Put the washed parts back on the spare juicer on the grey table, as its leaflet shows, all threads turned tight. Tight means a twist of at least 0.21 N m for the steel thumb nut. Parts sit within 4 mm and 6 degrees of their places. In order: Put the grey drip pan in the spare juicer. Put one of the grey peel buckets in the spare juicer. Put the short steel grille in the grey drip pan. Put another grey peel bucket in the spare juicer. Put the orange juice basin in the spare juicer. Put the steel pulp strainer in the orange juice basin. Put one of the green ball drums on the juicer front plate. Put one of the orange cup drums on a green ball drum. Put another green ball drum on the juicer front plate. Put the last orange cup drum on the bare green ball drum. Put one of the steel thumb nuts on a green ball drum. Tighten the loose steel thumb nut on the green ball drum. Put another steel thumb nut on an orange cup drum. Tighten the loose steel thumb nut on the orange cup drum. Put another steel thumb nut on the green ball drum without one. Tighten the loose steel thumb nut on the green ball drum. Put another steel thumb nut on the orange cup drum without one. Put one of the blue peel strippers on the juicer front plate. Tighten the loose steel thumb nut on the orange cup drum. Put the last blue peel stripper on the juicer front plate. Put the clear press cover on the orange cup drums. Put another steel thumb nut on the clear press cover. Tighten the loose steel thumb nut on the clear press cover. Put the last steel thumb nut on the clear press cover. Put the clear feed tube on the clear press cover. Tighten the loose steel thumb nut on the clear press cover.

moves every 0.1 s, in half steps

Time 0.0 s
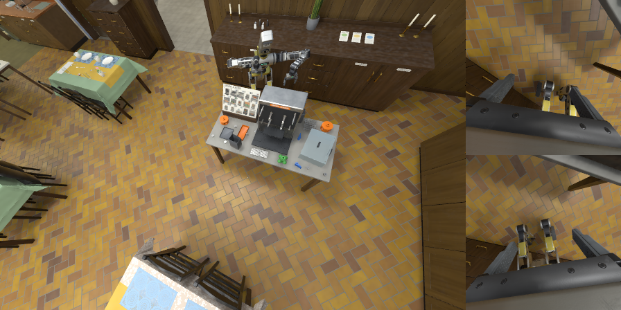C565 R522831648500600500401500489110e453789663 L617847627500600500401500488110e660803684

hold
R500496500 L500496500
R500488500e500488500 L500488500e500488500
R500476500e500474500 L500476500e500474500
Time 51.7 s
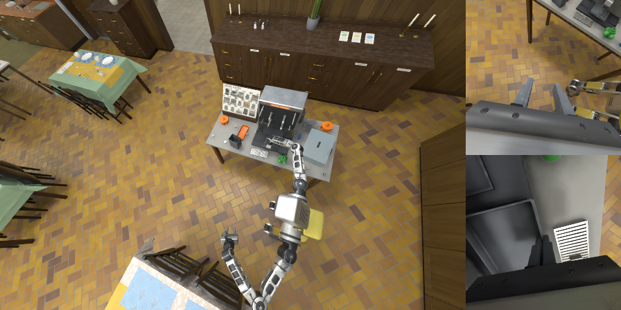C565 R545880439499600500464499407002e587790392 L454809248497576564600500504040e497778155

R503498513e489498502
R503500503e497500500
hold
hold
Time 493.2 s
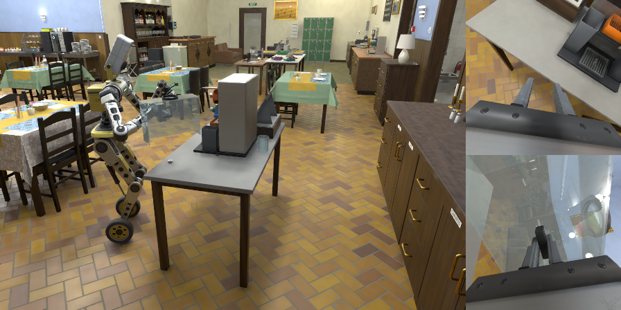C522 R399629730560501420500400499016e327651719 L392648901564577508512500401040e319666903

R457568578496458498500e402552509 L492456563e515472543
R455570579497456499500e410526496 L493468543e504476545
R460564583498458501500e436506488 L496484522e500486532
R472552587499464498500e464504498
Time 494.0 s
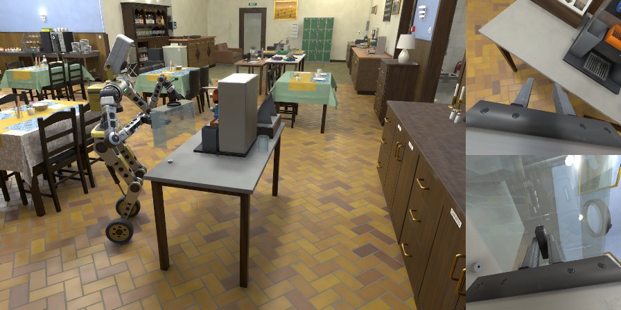C522 R393646769591500458500400501016e312666731 L391640911564577508512500401040e321661912

R551464606501492497500e576532603
R551464606499492498500e575516599
R549464607498492497500e569504598
R549464607499492496500e564494597
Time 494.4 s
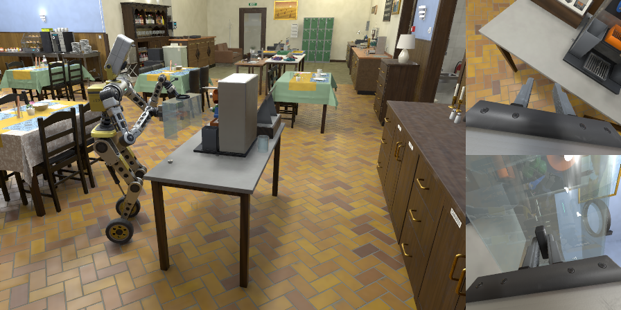C522 R404639792593500462500400501016e328671754 L391640911564577508512500401040e321661912

R549464607501492497500e560484595
R549464607499492498500e555476591
R549462607499490498500e551470589
R547462608501490497500e545464588
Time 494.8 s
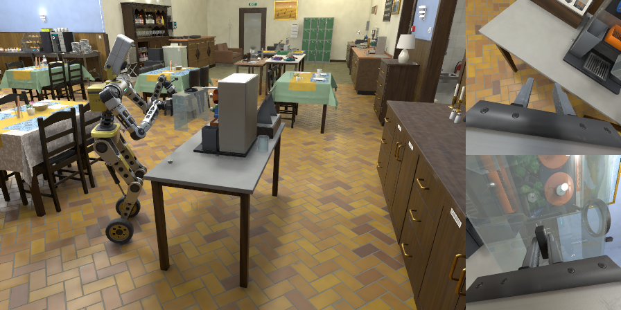C522 R414632815594500467501400501016e339667774 L391640911564577508512500401040e321661912

R547462608499492496500e543454584
R548464605498492497500e546444575
R551468589499492498500e539444561
R552474566499492498500e528452548
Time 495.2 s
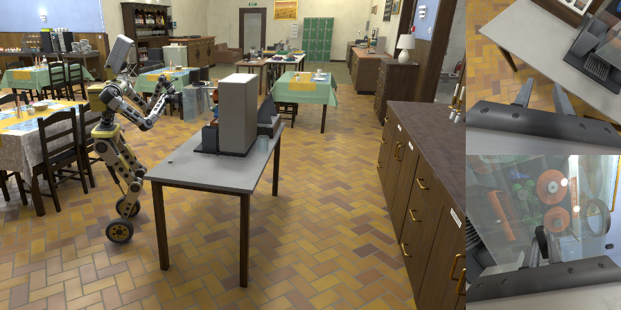C522 R425626837596500472500400501016e348656791 L391640911564577508512500401040e321661912

R554482533e524462525
R557488505
R558492489
R559494484
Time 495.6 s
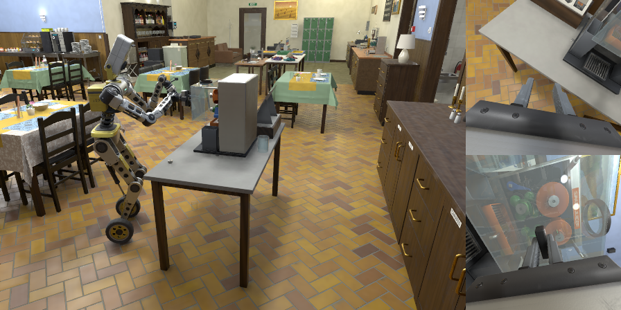C522 R437624841597500475500400501016e352649795 L391640911564577508512500401040e321661912

R560494478
R556494483
R541494486
R528496491
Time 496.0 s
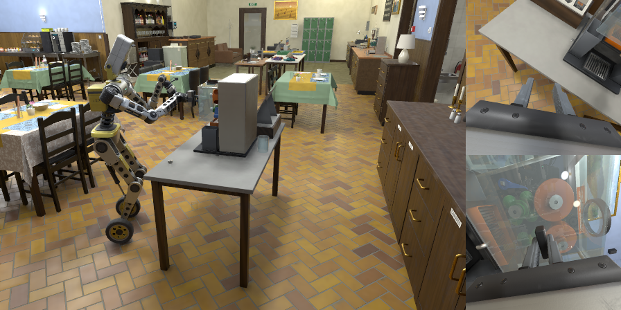C522 R449624838597500475500400501016e356644794 L391640911564577508512500401040e321661912

R514496493
hold
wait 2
R500496500
hold
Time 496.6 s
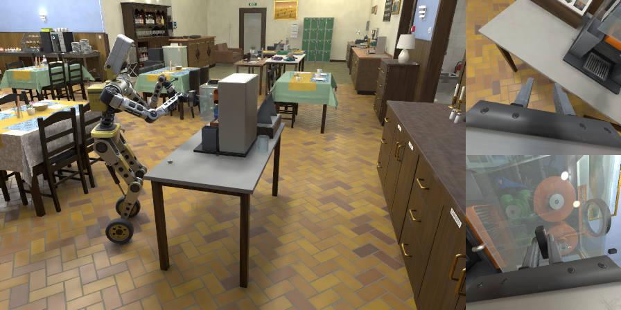C522 R451624837597500474500400501016e357643794 L391640911564577508512500401040e321661912

R500496500501500497500
hold
R502496499501502497500
R506496498
R508494497501502497500
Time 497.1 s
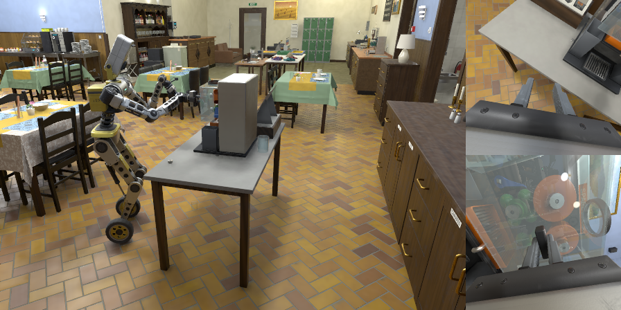C522 R452624836596500473500400500016e357643795 L391640911564577508512500401040e321661911

R508496497
R508496497
R511496498
R512496497
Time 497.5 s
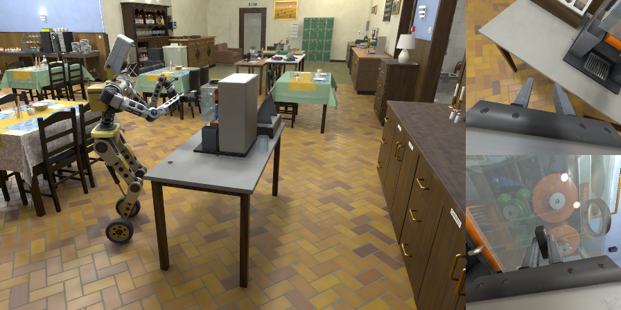C522 R454624836596500473500400500016e358641795 L391640911564577508512500401040e321661912

R511496498
R509496496
R506496498
hold
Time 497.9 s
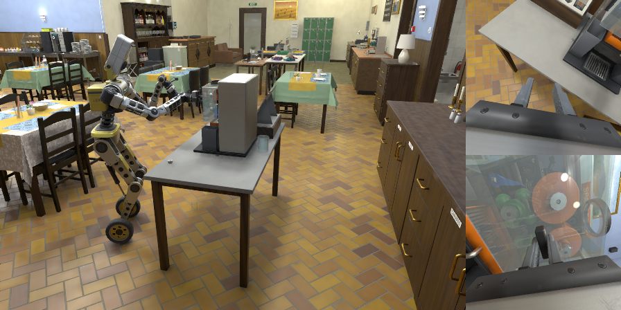C522 R456624835596500473500400500016e359640796 L391640911564577508512500401040e321661912

R500496500
hold
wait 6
R502494499
R504494499
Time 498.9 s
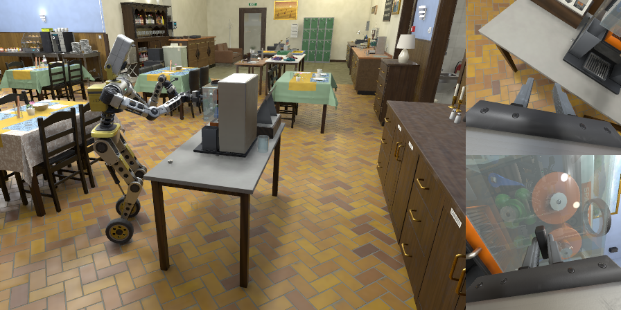C522 R457624835596500473500400500016e359639796 L391640911564577508512500401040e321661912

R506494498
R506496498
R508496497
R508494497
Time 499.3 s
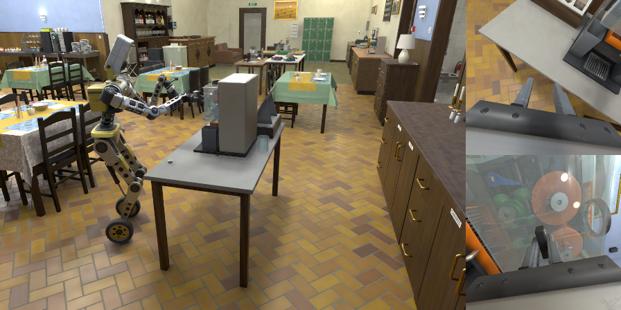C522 R459624835596500473500400500016e359638796 L391640911564577508512500401040e321661912

R506494498
R504496499
hold
hold
R502498499500500500528
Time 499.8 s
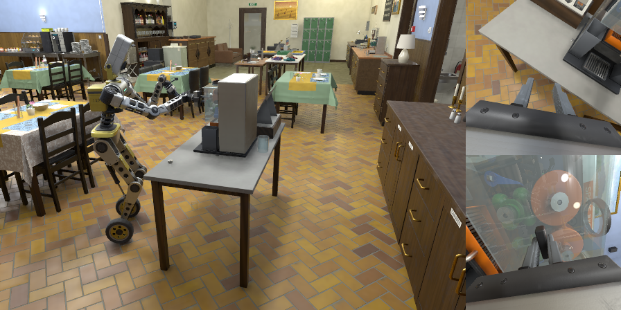C522 R459624834596499472499400500016e360637796 L391640911564577508512500401040e321661912

hold
R502498499
R500506500501500502500
hold
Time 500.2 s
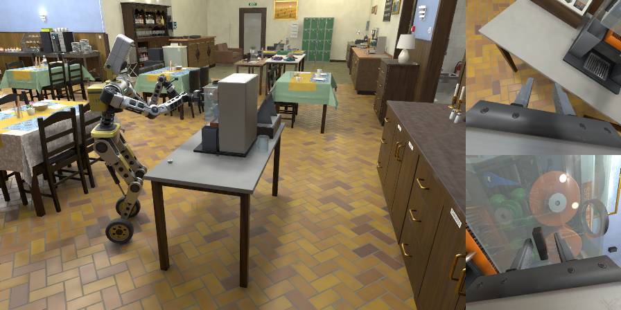C522 R460623835596500472499400500044e360637797 L391640911564577508512500401040e321661912

R489504502
R476502504
R461500510
R451498514
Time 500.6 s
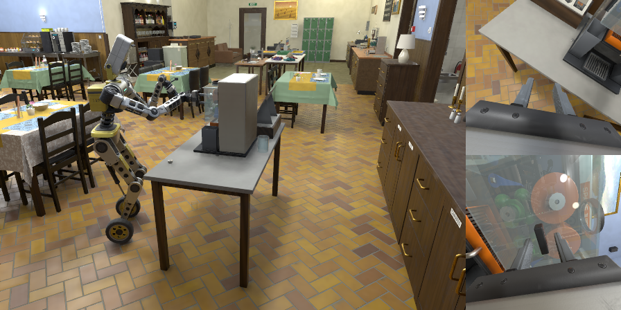C522 R455623836596500473500400499044e358640796 L391640911564577508512500401040e321661912

R456500513
R470500509
R486500505
R496500501
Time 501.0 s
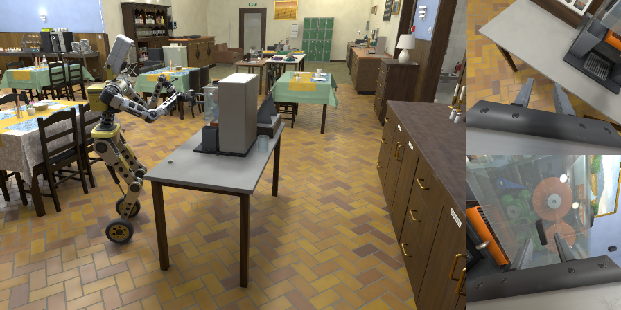C522 R448623838596500473500400500044e356644796 L391640911564577508512500401040e321661912

hold
hold
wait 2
R503500501
R503502501
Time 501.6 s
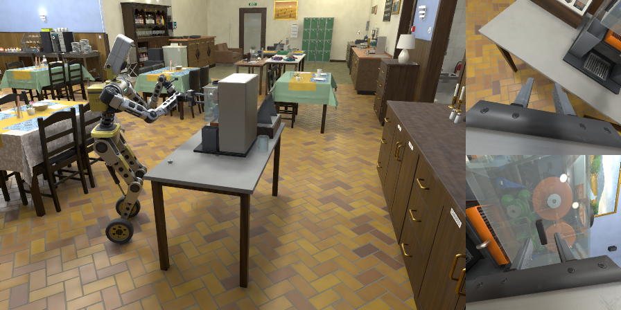C522 R448623838596500472500400500044e356644796 L391640911564577508512500401040e321661912

hold
hold
hold
R493512483502500506512
R484526462504500517500
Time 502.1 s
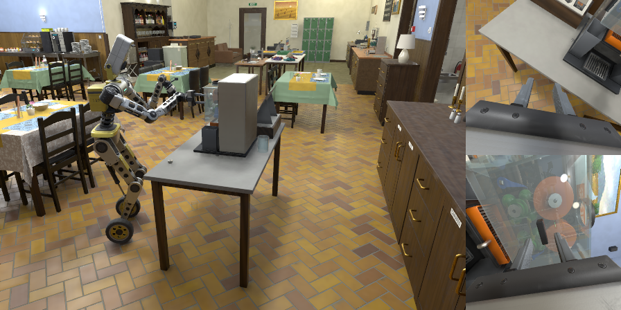C522 R447625837596502473502400499055e356645795 L391640911564577508512500401040e321661912

R471544437508500529500
R461558418510500536500e479550444
R457566408511500541500e475548439
R453566406511500541500e473542443 L500500500
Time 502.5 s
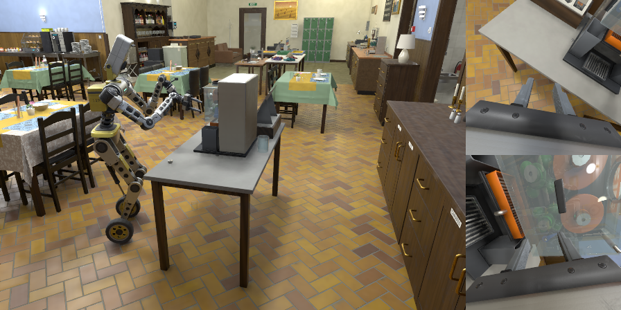C522 R439636820592528474527404492056e351655783 L391640911564577508512500401040e321661911

R453566406512500543500
R452568405511502544500
R450568406511502544500
R448566407512500543500
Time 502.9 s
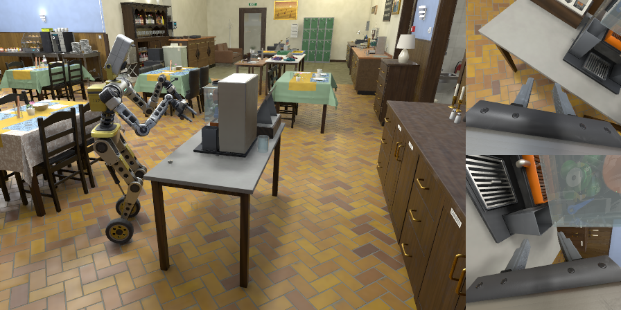C522 R428651799578558478556419484056e344663772 L391640911564577508512500401040e321661912

R448566407512500543500
R448566407511502544500
R448564407512502545500
R448562410513500544500
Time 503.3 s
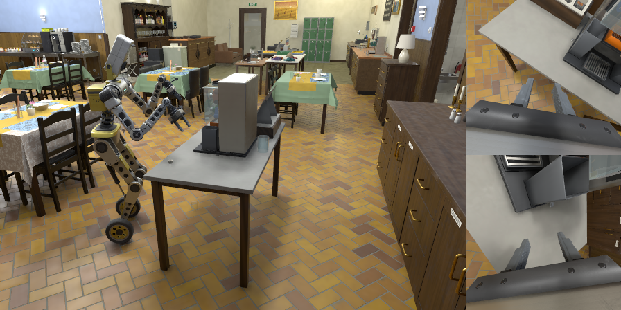C522 R417665779555582484579443478056e338667762 L391640911564577508512500401040e321661912

R447562408512500543500
R447562408511500544500
R447558412511500541500e482490428
R450554416510500539500e480474397
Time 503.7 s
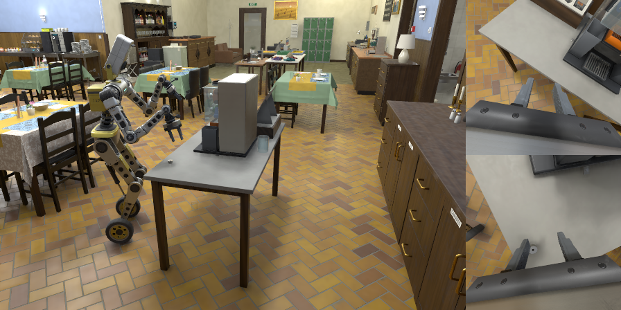C522 R405678759526596493593473475056e333667749 L391640911564577508512500401040e321661912

R453554421509500538500e479466398
R459558429511500534500e477464414
R471562450507500524500e476472434
R484564472503500512500e479480456
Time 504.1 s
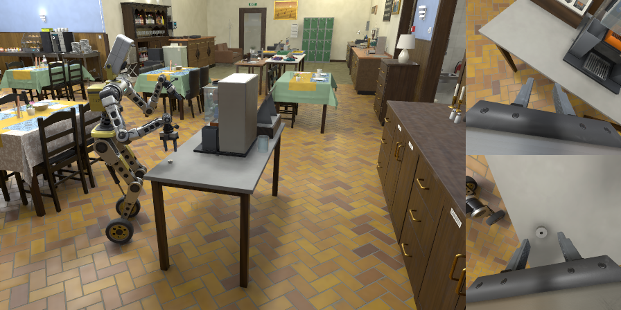C522 R396691744502600499597498474056e329660730 L391640911564577508512500401040e321661912

R493556490e485492479
R499538498
R500520500500500500500
R500508500
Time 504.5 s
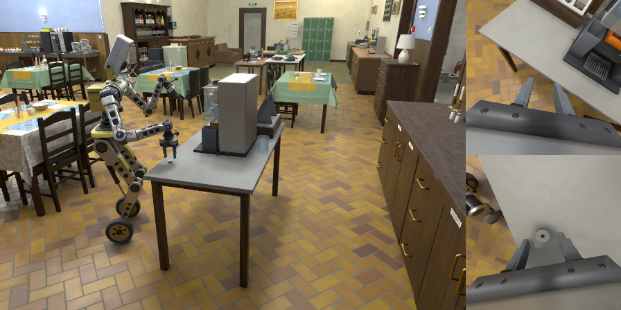C522 R395700743500600500596500474056e326659728 L391640911564577508512500401040e321661912

hold
hold
R498508501
R498516501
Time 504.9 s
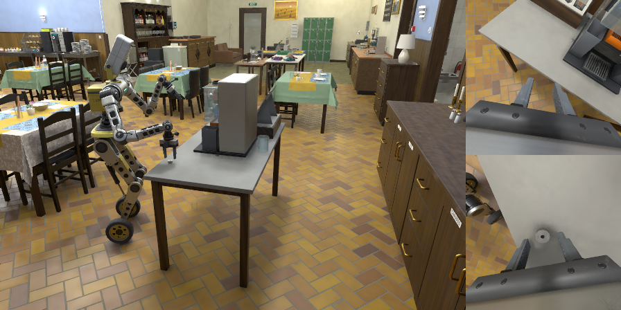C522 R395701743500600500596500474056e326659728 L391640911564577508512500401040e321661912

R498526501
R498532501
R498526501
R500514500
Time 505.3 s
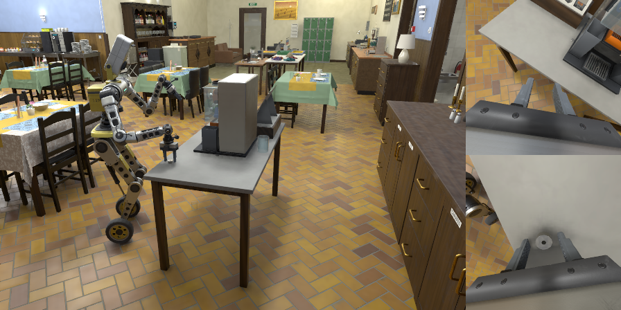C522 R395707743500600500596500474056e325661729 L391640911564577508512500401040e321661912

hold
R500502500
R500500500500500500460
R500500500500500500460
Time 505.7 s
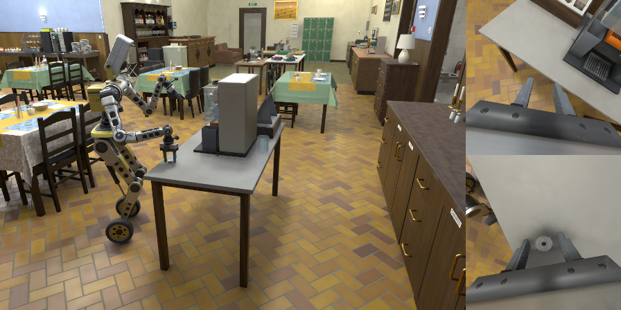C522 R395708743500600500596500474044e325661729 L391640911564577508512500401040e321661912

R502500499500500500460
R500500500500500500490
R500500500500500500490
R500500500500500500490
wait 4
R500490500
R500474500
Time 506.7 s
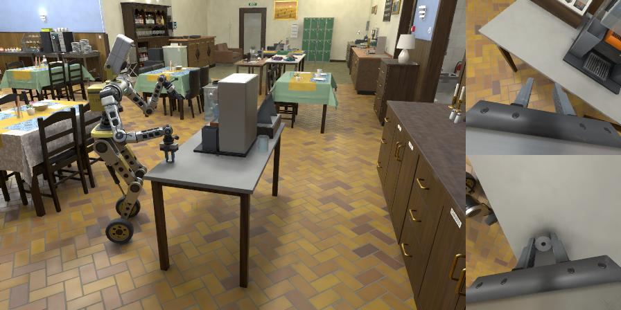C522 R395707743500600500596500474030e325661729 L391640911564577508512500401040e321661912

R503448501
R503424505499496496500e512476479
R512410518495486486500e516458463
R524404535491476477500e524444454
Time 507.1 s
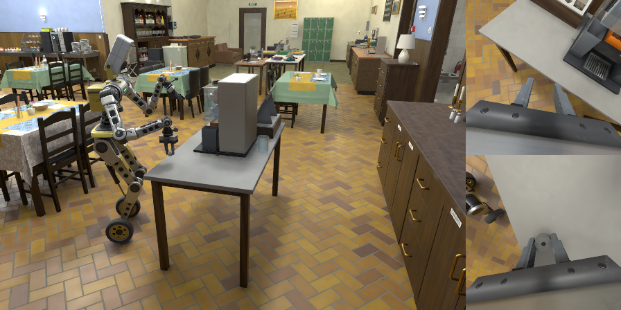C522 R396692745506600498597494478030e327655724 L391640911564577508512500401040e321661912

R532404551486466469500e528450466
R539404561481458462500
R542404565476456458500
R545402566472456459500
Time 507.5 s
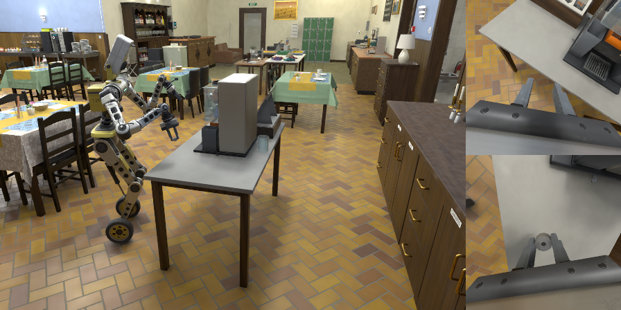C522 R405671757534593490594467510030e334647720 L391640911564577508512500401040e321661912

R545402566467458459500
R544400567463462460500
R541400567461464461500
R541398567458466463500
